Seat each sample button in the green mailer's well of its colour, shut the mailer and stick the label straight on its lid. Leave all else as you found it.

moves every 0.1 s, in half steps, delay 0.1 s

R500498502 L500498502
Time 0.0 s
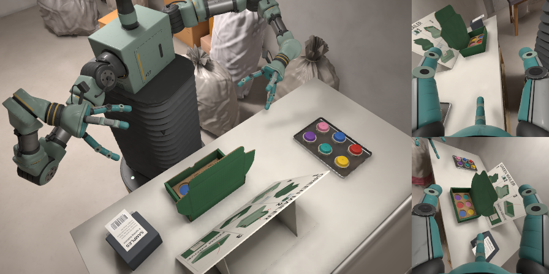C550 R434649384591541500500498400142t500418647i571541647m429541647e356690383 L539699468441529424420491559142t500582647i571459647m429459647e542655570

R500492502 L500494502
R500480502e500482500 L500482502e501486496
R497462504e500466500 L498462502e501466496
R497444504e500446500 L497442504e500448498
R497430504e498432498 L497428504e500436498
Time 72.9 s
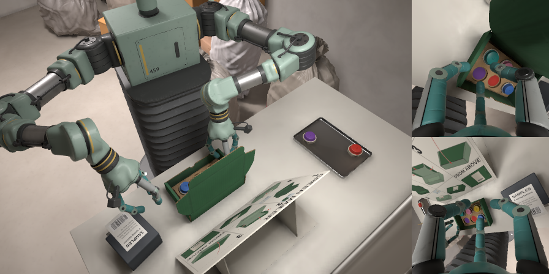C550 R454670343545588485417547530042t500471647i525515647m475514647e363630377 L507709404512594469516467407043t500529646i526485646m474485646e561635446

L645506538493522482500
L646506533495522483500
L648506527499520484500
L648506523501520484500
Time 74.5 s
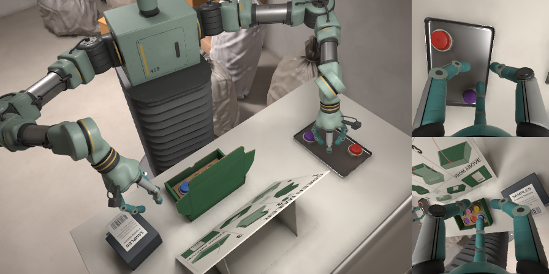C550 R454670343544588485417547530042t500471647i525515647m475514647e363631377 L599713415518596477470483406043t500529646i526485646m474485646e585632496

L634494516520516500500
L615494516518514500500
L583494511514510501500
L547494508508506500500
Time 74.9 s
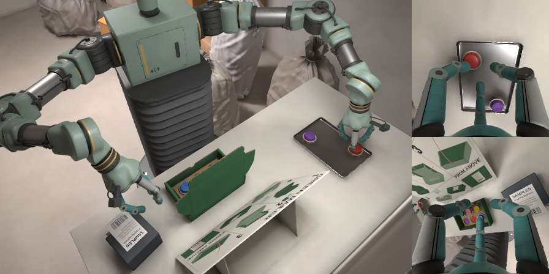C550 R454670343544588485417547530042t500471647i525515647m475514647e363631377 L620713418516598487463493407043t500529646i526485646m474485646e584634489

hold
hold
hold
L500496502
hold
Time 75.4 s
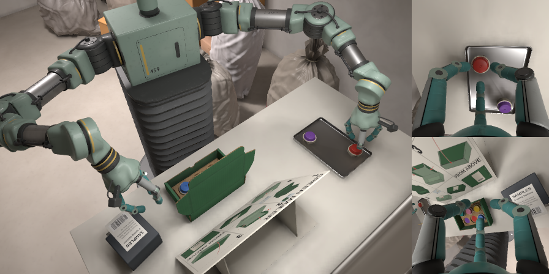C550 R454670343544588485417547530042t500471647i525515647m475514647e363631377 L624712418515598489461496408043t500529646i526485646m474485646e583635486

hold
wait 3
L493496503
hold
hold
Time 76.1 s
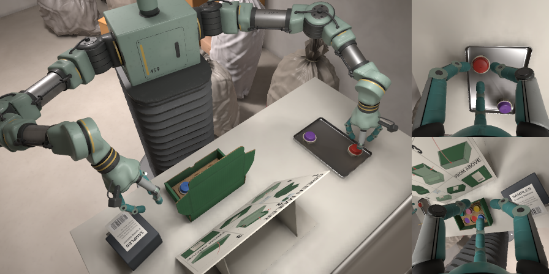C550 R454670343544588485417547530042t500471647i525515647m475514647e363631377 L624712418515598489461496408043t500529646i526485646m474485646e583635486

hold
L498496502
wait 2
L498512502503500505500
L498530502507500508500
L499546504508500512500
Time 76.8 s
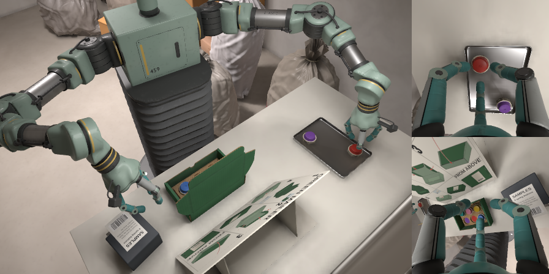C550 R454670343544588485417547530042t500471647i525515647m475514647e363631377 L624713418514598490461496408043t500529646i526485646m474485646e583635486

L500552502510500512500
L500546502
L497538504
L497524504
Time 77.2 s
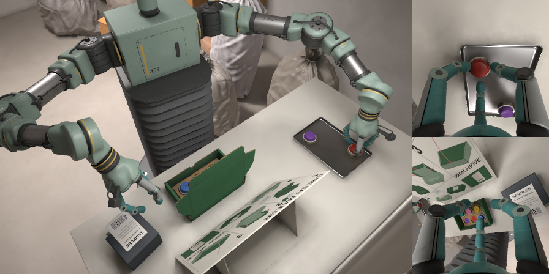C550 R454670343544588485417547530042t500471647i525515647m475514647e363631377 L624721418508599494461498408043t500529646i526485646m474485646e582640479

hold
hold
hold
hold
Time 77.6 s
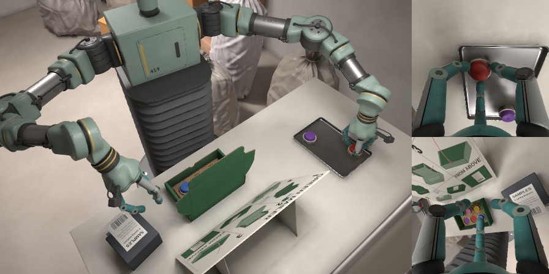C550 R454670343544588485417547530042t500471647i525515647m475514647e363631377 L624724419508600494461498408043t500529646i526485646m474485646e581642478

Lt500497500i497502500m503502500
Li496502500m504502500
Lt500496500m504502500
Lt500496500i496502500m504502500
Li500499500m504502500
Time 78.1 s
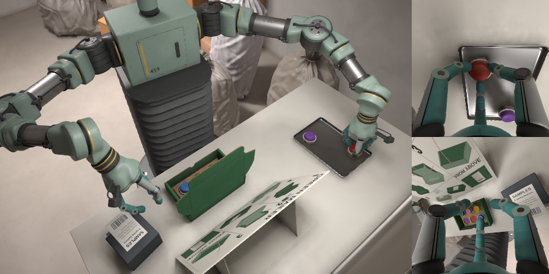C550 R454670343544588485417547530042t500471647i525515647m475514647e363631377 L624724419508599494461498408037t500526646i524487647m477487647e581642478

Lt500501500m504503500
Lt500498499i495503498m504502498
Lt500493497i488508495m509506495
Lt500490497i486508495m511506495
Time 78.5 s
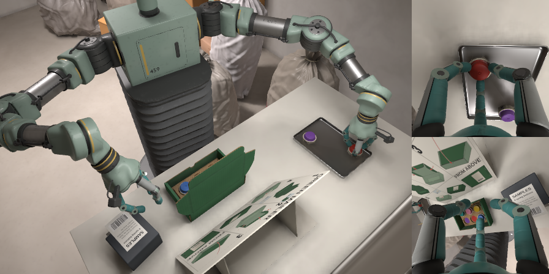C550 R454670343544588485417547530042t500471647i525515647m475514647e363631377 L624724419508600495461498408035t500525646i524487647m479488647e581642478

Lt500491497m512506495
L498492502i488506495
L498470502i488507495
L494444501
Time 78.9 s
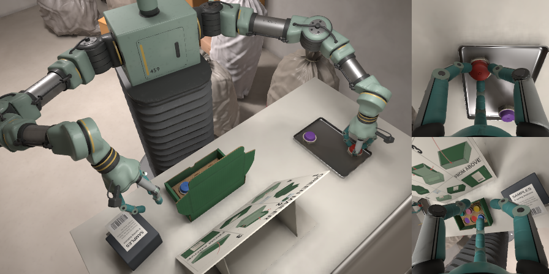C550 R454670343544588485417547530042t500471647i525515647m475514647e363631377 L624723419508600495461498408034t500524646i522487646m478488647e581642478

L474416499496504497500
L446406497491508496500
L409426493486516491500
L380454489480522488500
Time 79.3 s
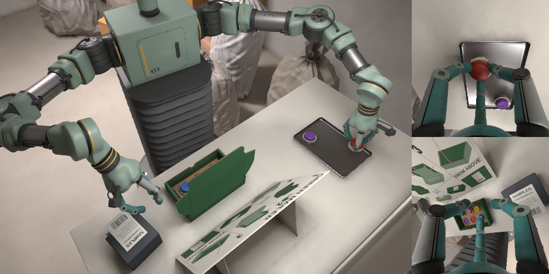C550 R454670343544588485417547530042t500471647i525515647m475514647e363631377 L620712418509599492459496409034t500524646i522487646m478488647e582636482

L358480487477526485500
L346490484477528485500i487507495m514506494e507482553
L340494485479530485500t500490496i486508494m515507493e503486527
L338494485480530486500t500489496i484509493m517508492e499486506
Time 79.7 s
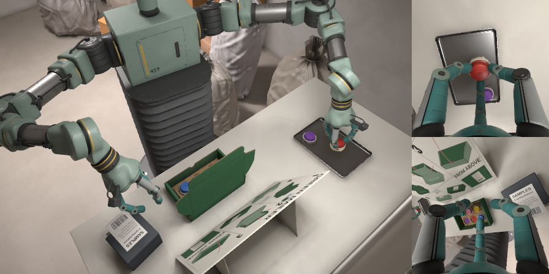C550 R454670343544588485417547530042t500471647i525515647m475514647e363631377 L599709415516596479447491416034t500524646i522486646m479488647e585630494

L337494487484532487500t500492497i488507495m513506494
L337492487487532485500
L339492489491532486500
L339492487495532487500m513505494
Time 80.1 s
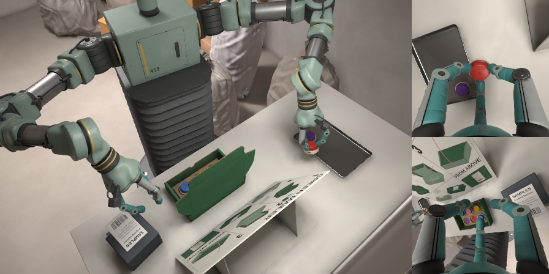C550 R454670343544588485417547530042t500471647i525515647m475514647e363630377 L575708412520593468433489427034t500524646i522486646m478488647e584628495

L341492487499532487500
L342490485502532488500e463474392
L342490483506532489500e450470377
L342490482508532491500e436468368
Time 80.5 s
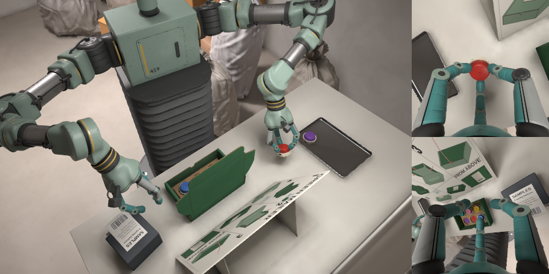C550 R454670343544588485417547530042t500471647i525515647m475514647e363630377 L551707410520591464421494439034t500524646i522486646m479488647e581625483

L343492478512532492500
L346492476515532495500
L346494472519532496500
L347494470523532499500
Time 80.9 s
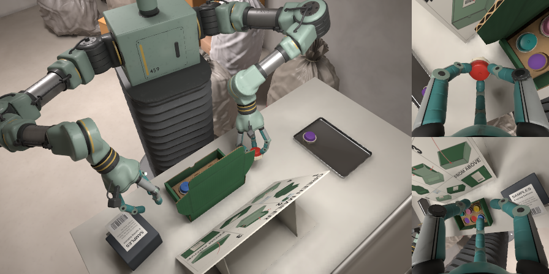C550 R454670343544588485417547530042t500471647i525515647m475514647e363630377 L527706406518592467412501453034t500524646i522486646m479488647e570620463

L348496464526532501500
L349498460528532504500
L350500455531532507500i489508495m510504496
L355502451531532508500
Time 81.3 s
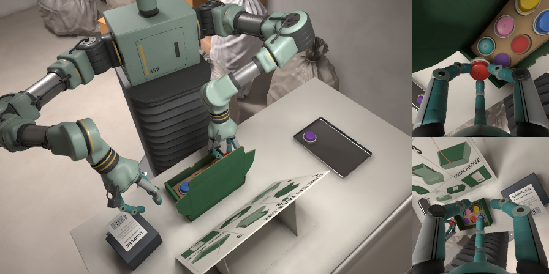C550 R454670342545588485417547530042t500471647i525515647m475514647e363630377 L503706401514596477405506469032t500524646i522486646m481488645e554618444

L372500455529528510500
L397500464522522511500
L433500478515514507500
L464500488509508506500
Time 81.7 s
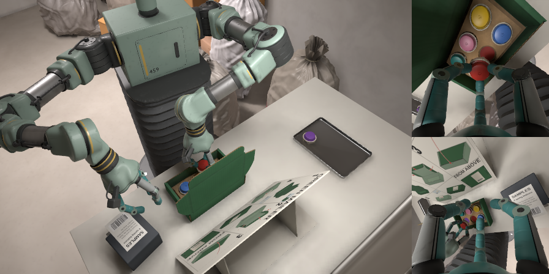C550 R454670342545588485417547530042t500471647i525515647m475514647e363630377 L484707394507599491401506484032t500524646i522486646m481488645e538620432

L484498497i489508495m509505497
hold
L498498502
hold
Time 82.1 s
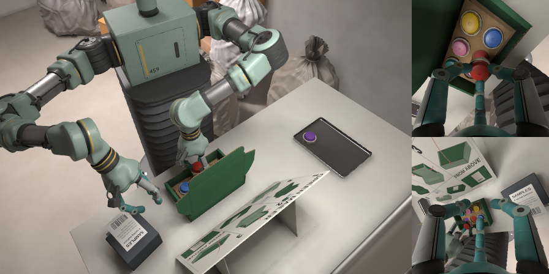C550 R454670343545588485417547530042t500471647i525515647m475514647e363630377 L481707393505600493401504487032t500524646i522486646m481488646e535622429

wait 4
Lt499492497i489509495m509505496
L504498503
L505498503
hold
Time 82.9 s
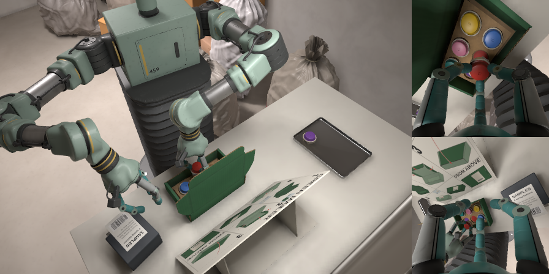C550 R454670343545588485417547530042t500471647i525515647m475514647e363630377 L480707393505600493401504487032t500524646i522486646m481489646e534622429

hold
hold
hold
L501520504
L503542505498500498500
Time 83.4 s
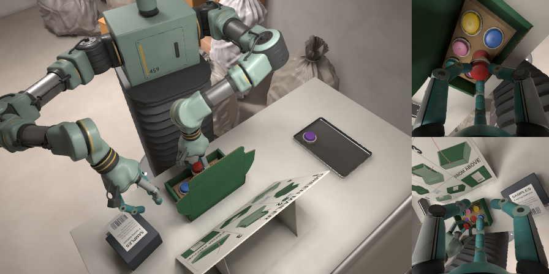C550 R454670343545588485417547530042t500471647i525515647m475514647e363630377 L481707393505600493401504487032t500524646i522487646m481489646e535622430

L505564507
L505568505
L503558505
L502546502
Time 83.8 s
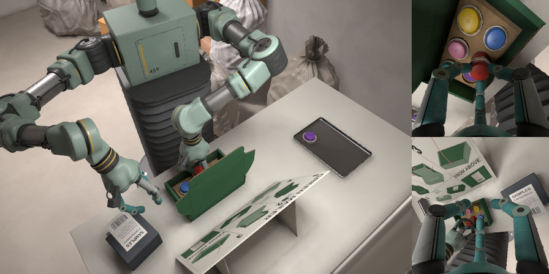C550 R454670342545588485417547530042t500471647i525515647m475514647e363630377 L481715393506600493401505487032t500524646i522487646m481489646e534627428

L502534502
L502528502t499491497i490510495m508505497
L501518504
hold
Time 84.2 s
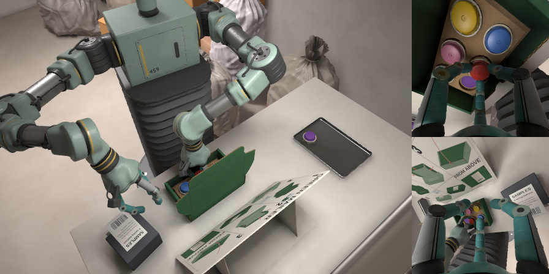C550 R454670343545588485417547530042t500471647i525515647m475514647e363630377 L482722393506600493401505487032t500524646i522487646m481489646e534632427

hold
hold
Lt500495498i494504498m504503498
Lt500501500i499500500m500500501
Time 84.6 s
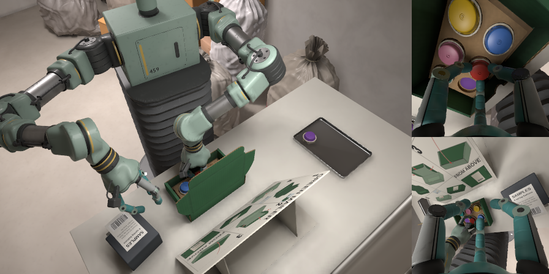C550 R454670343545588485417547530042t500471647i525515647m475514647e363630377 L482723393506600493401505487032t500524646i523487646m481489646e534633427

L502500502t500502500i501499500m499499500
Lt500503500i502499500m498499500
Lt500503500i503499500m497498500
hold
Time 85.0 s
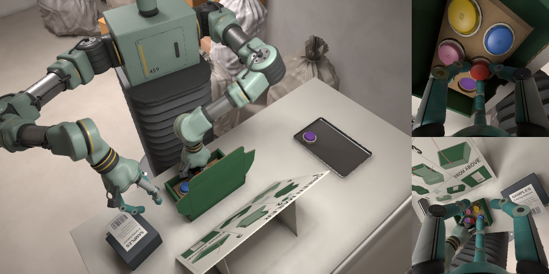C550 R454670342545588485417547530042t500471647i525515647m475514647e363630377 L482723393506600493401505487037t500527646i525486647m480488646e534633427

Li501500499m497499500
Lm496498500
L499484504i499500500
L497458505t500501500
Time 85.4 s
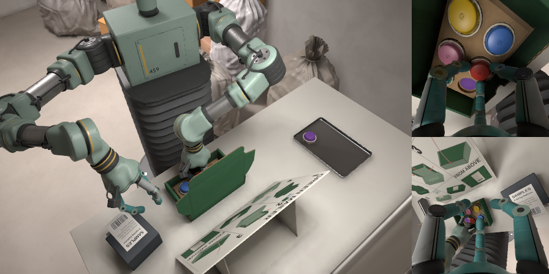C550 R454670342545588485417547530042t500471647i525515647m475514647e363630377 L482723393506600493401505487041t500529646i526486646m476486646e534633427

L504430509498494500500
L517408518494488501500
L535414526487478501500m499500501
L555438532480468500500
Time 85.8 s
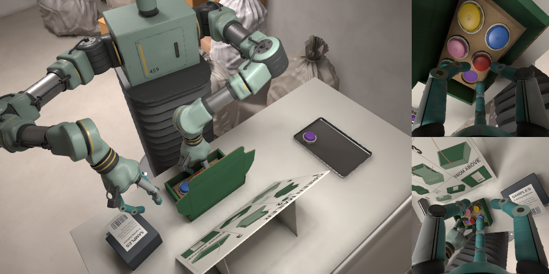C550 R454670342545588485417547530042t500471647i525515647m475514647e363630377 L483713394506599491402505483043t500529646i525485647m475485646e535627429

L571466533475460501500
L577484534475456501500
L581492535475454503500
L581496535475454503500
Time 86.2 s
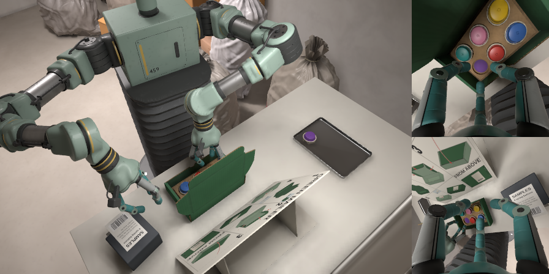C550 R454670343545588485417547530042t500471647i525515647m475514647e363630377 L493708399509598481407501463043t500529646i525485647m474485647e545621436

L580496537476454505500
L580498537476454507500
L582500538478452510500
L582502538480452510500
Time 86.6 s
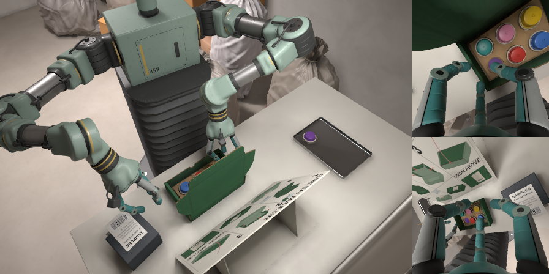C550 R454670343545588485417547530042t500471647i525515647m475514647e363630377 L505707403512595471419492442043t500529646i525485647m474485647e556622444

L582502538481452512500
L580502537483452513500
L580502537483452515500
L580504537485452515500e562526586
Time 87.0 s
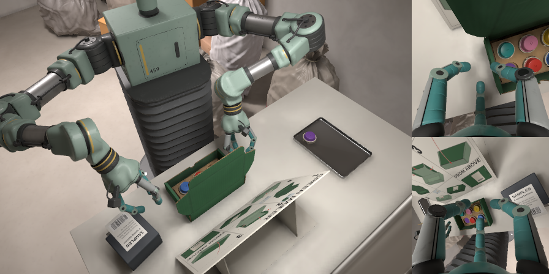C550 R454670343545588485417547530042t500471647i525515647m475514647e363630377 L518708408514592464437481425043t500529646i525485647m474485647e567626456

L582504536487452516500
L580504537489452516500
L581504535490452516500
L580504537492452519500
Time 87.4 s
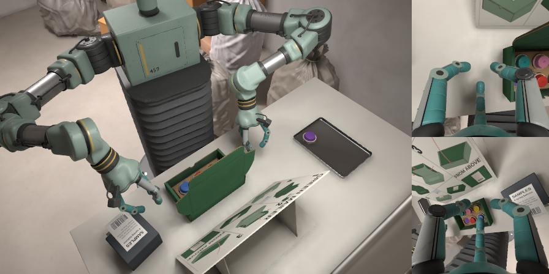C550 R454670343545588485417547530042t500471647i525515647m475514647e363630377 L531709413516591462460470413043t500529646i525485647m474485647e576630469

L581504535492450519500
L580506537494450519500
L579506535496450518500
L579504535498452518500
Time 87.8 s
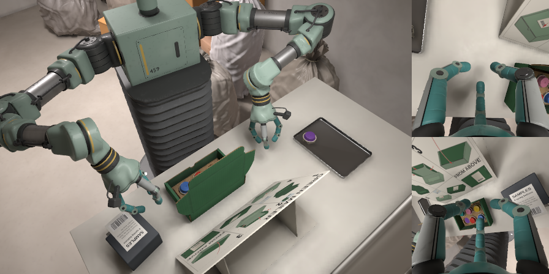C550 R454670343545588485417547530042t500471647i525515647m475514647e363630377 L543710419516591462487464408043t500529646i525485647m474485647e583635484

L577504532500452518500
L577504534502452519500e512508570
L577502532505450517500
L577502532507450518500
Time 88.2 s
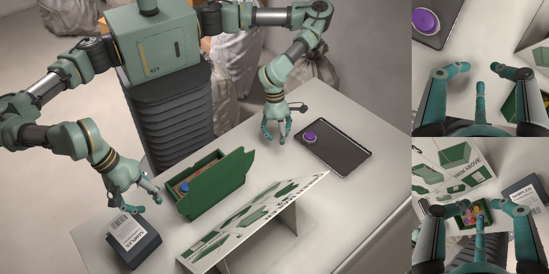C550 R454670343545588485417547530042t500471647i525515647m475514647e363630377 L555711424516593467515465408043t500529646i525485647m474485647e586638497

L575500532509450516500
L575500532511450517500
L573500532511450515500
L574500530514450513500
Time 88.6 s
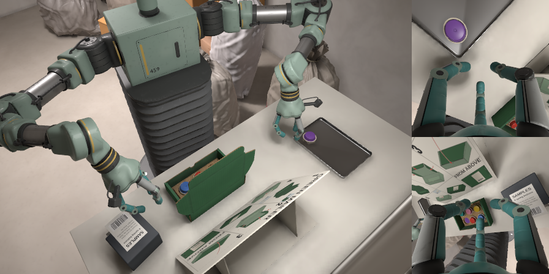C550 R454670343544588485417547530042t500471647i525515647m475514647e363631377 L567711428515596476542471414043t500529646i525485647m474485647e587638505

L572498529516452511500
L572496527518452510500
L566496526517456508500
L557496522515462507500
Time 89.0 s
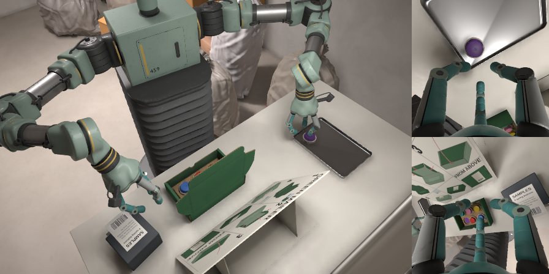C550 R454670343544588485417547530042t500471647i525515647m475514647e363631377 L578712433514598488565482426043t500529646i525485647m474485647e587638508

L541496517511472504500
hold
hold
hold
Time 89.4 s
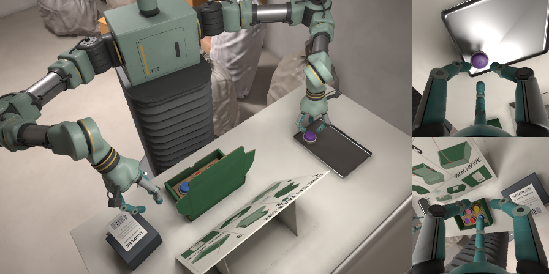C550 R454670343544588485417547530042t500471647i525515647m475514647e363631377 L585712436512599495575488435043t500529646i525485647m474485647e587638507

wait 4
L498498500
L496498499
hold
hold
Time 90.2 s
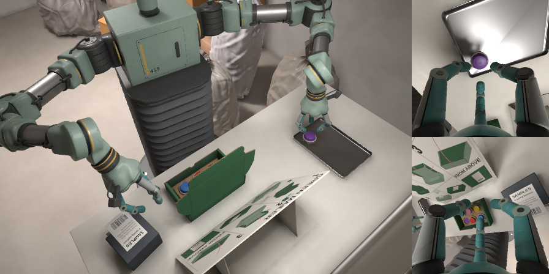C550 R454670343544588485417547530042t500471647i525515647m475514647e363631377 L585712435512599496576488436043t500529646i525485647m474485647e587638507

hold
hold
L502512500505500505500
L504528499510498510500
L507544497515498515500
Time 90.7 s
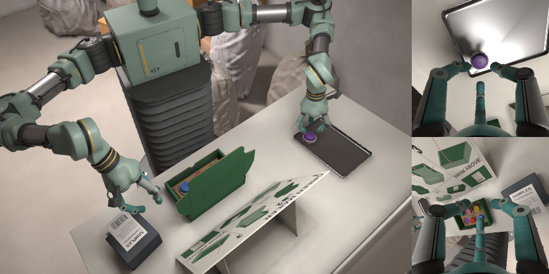C550 R454670343544588485417547530042t500471647i525515647m475514647e363631377 L585712435511599497576489436043t500529646i525485647m474485647e587638506

L505554497515498515500e496516448
L505552497512500513500
L500544500507500508500
L500528502
